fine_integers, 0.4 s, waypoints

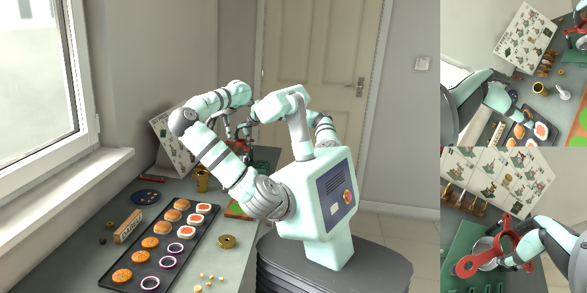R 594 -302 938, 0 1 -100, 100 -9 0, 53, tips 13 5 105, 17 70 105, 3 70 105. L 468 15 1086, 0 0 -100, -100 0 0, 81, tips 13 10 103, 18 -89 104, 3 -90 105. Base. Camera -367 996 1531, 60 -71 -36, -76 -65 1
59360,-30199,93793,-23227,-21135,-100,5255,1284,500,10473,1735,7034,10534,331,6997,10547,46792,1462,108644,22227,-22198,-45,8060,1271,1031,10332,1784,-8904,10426,340,-8953,10525,0,0,0

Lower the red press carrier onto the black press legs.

59334,-30176,93538,-23187,-21174,-76,3762,1385,3100,10074,1680,5279,10320,364,6175,10424,46767,1454,108651,22228,-22203,-53,8060,1271,1031,10332,1784,-8904,10426,340,-8953,10525,-3,-2,-3
